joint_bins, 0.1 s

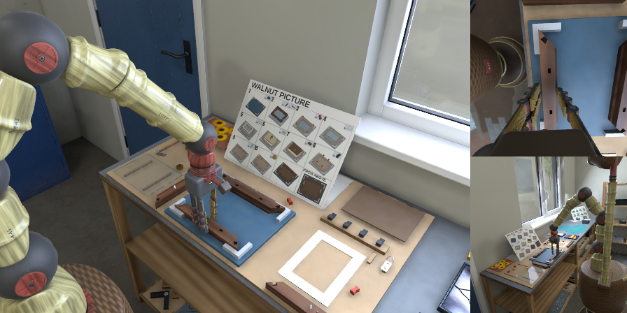R joints 8 -2 33 109 0 40 -97, 470 -63 838, 0 0 -100, 100 -2 0, 37. Torso joints 80. Camera -37 -628 1597, 61 54 -58, 66 -75 -2

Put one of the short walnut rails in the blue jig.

128 126 126 128 128 131 128 85 128
